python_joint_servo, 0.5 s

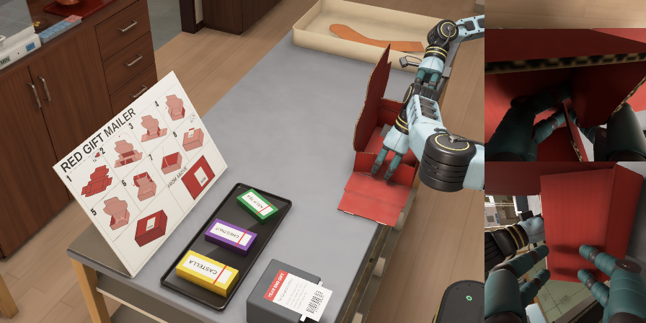R joints 92 64 -96 107 -40 54 -67, 451 -105 965, -2 83 -56, 2 -56 -83, 37, tips 18 -28 131, 19 25 131, -19 25 131, -19 -29 131. L joints 93 24 -101 100 -104 90 167, 481 89 856, 20 22 -95, -3 97 22, 0, tips 18 15 128, 19 1 125, -19 -4 127, -19 10 132. Torso joints 619. Base. Camera 311 1177 1764, 37 -67 -64, -88 -47 -1
right.servo_j([1.610, 1.121, -1.674, 1.869, -0.706, 0.949, -1.174])
right.gripper.move(0.037)
right.move_thumb(0.018, -0.028, 0.131)
right.move_index(0.019, 0.025, 0.131)
right.move_middle(-0.019, 0.025, 0.131)
right.move_ring(-0.019, -0.029, 0.131)
left.servo_j([1.625, 0.423, -1.759, 1.737, -1.807, 1.566, 2.911])
left.gripper.move(0.000)
left.move_thumb(0.018, 0.015, 0.128)
left.move_index(0.019, 0.001, 0.125)
left.move_middle(-0.019, -0.004, 0.127)
left.move_ring(-0.019, 0.010, 0.132)
torso.move(0.619)
base.move(0.000, 0.000, 0.000)

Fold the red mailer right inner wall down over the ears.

right.servo_j([1.765, 0.979, -1.809, 1.893, -1.087, 1.053, -0.823])
right.gripper.move(0.041)
right.move_thumb(0.018, -0.028, 0.132)
right.move_index(0.019, 0.029, 0.132)
right.move_middle(-0.019, 0.028, 0.131)
left.servo_j([1.622, 0.430, -1.743, 1.708, -1.763, 1.569, 2.858])
left.move_thumb(0.019, 0.006, 0.126)
left.move_index(0.019, 0.010, 0.120)
left.move_middle(-0.019, 0.011, 0.120)
left.move_ring(-0.019, -0.016, 0.118)
torso.move(0.618)
base.move(0.000, 0.000, -0.001)
